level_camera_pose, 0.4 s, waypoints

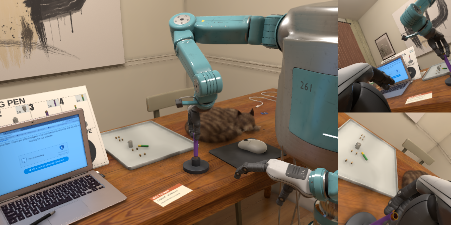R 71 409 1009, 0 100 0, -13 0 99, 9, tips 15 35 124, 24 57 126, 6 59 125. L 202 422 693, -39 74 54, 78 58 -23, 96, tips 15 12 123, 21 -106 124, 4 -106 125. Base. Camera 535, -1 31 95, 100 4 0
R518602502500600500487500599009t500500500i500500500m500500500 L551605423461574554578558477096t500500500i500500500m500500500 B500500500

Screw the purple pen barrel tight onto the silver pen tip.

R518602502500600500559500581000t502515494i499495497m500493497 L550605423
